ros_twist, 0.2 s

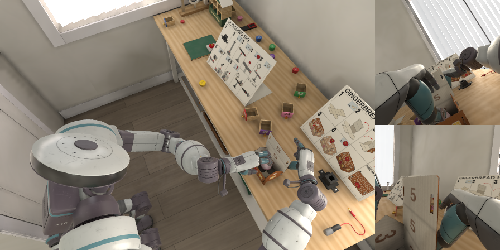R 917 -57 844, 0 68 -73, 74 49 46, 78, tips 22 -9 153, 21 125 154, 9 54 93. L 741 -85 906, 61 -8 -79, -79 -3 -61, 56, tips 22 -20 153, 30 -96 155, 6 -96 154. Base. Camera 392 -378 1915, 11 52 -85, 94 -34 -9

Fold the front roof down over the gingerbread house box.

right_twist: {linear: {x: 0.000, y: 0.000, z: 0.000}, angular: {x: 0.00, y: 0.00, z: 0.00}}
right_gripper: {position: 0.078}
right_thumb: {thumb_x: 0.000, thumb_y: 0.000, thumb_z: 0.000}
right_index: {index_x: 0.000, index_y: 0.000, index_z: 0.000}
right_middle: {middle_x: 0.000, middle_y: 0.000, middle_z: 0.000}
left_twist: {linear: {x: 0.000, y: 0.000, z: 0.008}, angular: {x: 0.00, y: 0.00, z: 0.00}}
left_gripper: {position: 0.056}
left_thumb: {thumb_x: 0.000, thumb_y: 0.000, thumb_z: 0.000}
left_index: {index_x: 0.000, index_y: 0.000, index_z: 0.000}
left_middle: {middle_x: 0.000, middle_y: 0.000, middle_z: 0.000}
cmd_vel: {linear: {x: 0.000, y: 0.000}, angular: {z: 0.00}}
